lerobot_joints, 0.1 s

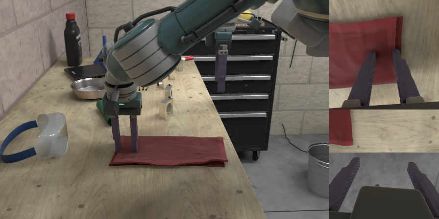R joints 76 -6 -88 62 76 -86 10, 354 46 1033, 0 0 -100, 85 -53 0, 80. L joints 21 53 -35 85 59 -72 -17, 334 327 922, 12 -8 -99, 53 85 0, 28. Torso joints 720. Camera -359 603 1322, 81 -44 -38, -48 -88 -1
{"right_j1.pos": 75.7, "right_j2.pos": -5.8, "right_j3.pos": -88.4, "right_j4.pos": 61.8, "right_j5.pos": 76.2, "right_j6.pos": -86.0, "right_j7.pos": 9.9, "right_grip.pos": 99, "left_j1.pos": 20.9, "left_j2.pos": 53.4, "left_j3.pos": -34.9, "left_j4.pos": 85.0, "left_j5.pos": 58.9, "left_j6.pos": -71.7, "left_j7.pos": -16.6, "left_grip.pos": 34, "t1.pos": 719.7}

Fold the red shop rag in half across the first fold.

{"right_j1.pos": 75.7, "right_j2.pos": -5.7, "right_j3.pos": -88.4, "right_j4.pos": 61.9, "right_j5.pos": 76.2, "right_j6.pos": -86.0, "right_j7.pos": 9.9, "right_grip.pos": 99, "left_j1.pos": 20.8, "left_j2.pos": 52.8, "left_j3.pos": -35.2, "left_j4.pos": 84.1, "left_j5.pos": 58.5, "left_j6.pos": -71.0, "left_j7.pos": -16.9, "left_grip.pos": 26, "t1.pos": 719.7}
